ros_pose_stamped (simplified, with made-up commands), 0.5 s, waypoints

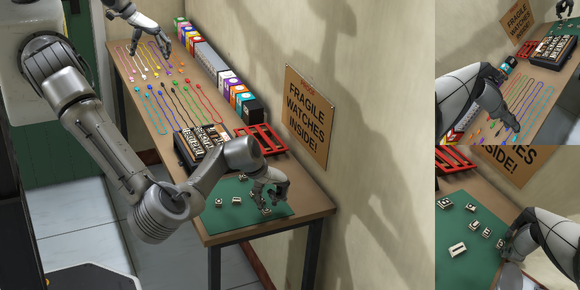R 587 -300 42, -7 -1 -100, 99 9 -7, 16, tips 15 28 134, 17 73 136, 7 47 80, -11 44 71. L 425 358 238, 0 0 -100, -91 42 0, 104, tips 9 10 133, 25 -112 135, 6 -113 135, -11 -113 131. Base. Camera 37 -1388 1048, 29 78 -56, 94 -34 0
right_pose: {position: {x: 0.5871, y: -0.3003, z: 0.0419}, orientation: {x: -0.676, y: -0.736, z: 0.028, w: 0.025}}
right_gripper: {position: 0.0159}
right_thumb: {thumb_x: 0.0148, thumb_y: 0.0280, thumb_z: 0.1343}
right_index: {index_x: 0.0167, index_y: 0.0729, index_z: 0.1356}
right_middle: {middle_x: 0.0069, middle_y: 0.0473, middle_z: 0.0803}
right_ring: {ring_x: -0.0108, ring_y: 0.0437, ring_z: 0.0714}
left_pose: {position: {x: 0.4246, y: 0.3584, z: 0.2380}, orientation: {x: 0.539, y: -0.842, z: 0.001, w: 0.000}}
left_gripper: {position: 0.1037}
left_thumb: {thumb_x: 0.0088, thumb_y: 0.0099, thumb_z: 0.1331}
left_index: {index_x: 0.0249, index_y: -0.1125, index_z: 0.1349}
left_middle: {middle_x: 0.0065, middle_y: -0.1126, middle_z: 0.1353}
left_ring: {ring_x: -0.0114, ring_y: -0.1132, ring_z: 0.1313}
base: {forward: 0.0000, left: 0.0000, turn_left: 0.000}

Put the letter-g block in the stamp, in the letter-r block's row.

right_pose: {position: {x: 0.5868, y: -0.3003, z: 0.0164}, orientation: {x: -0.676, y: -0.736, z: 0.027, w: 0.023}}
right_gripper: {position: 0.0161}
right_thumb: {thumb_x: 0.0154, thumb_y: 0.0276, thumb_z: 0.1344}
right_index: {index_x: 0.0166, index_y: 0.0728, index_z: 0.1356}
right_middle: {middle_x: 0.0069, middle_y: 0.0474, middle_z: 0.0806}
right_ring: {ring_x: -0.0108, ring_y: 0.0437, ring_z: 0.0715}
left_pose: {position: {x: 0.4245, y: 0.3586, z: 0.2379}, orientation: {x: 0.539, y: -0.842, z: 0.001, w: 0.000}}
base: {forward: 0.0002, left: 0.0002, turn_left: 0.000}
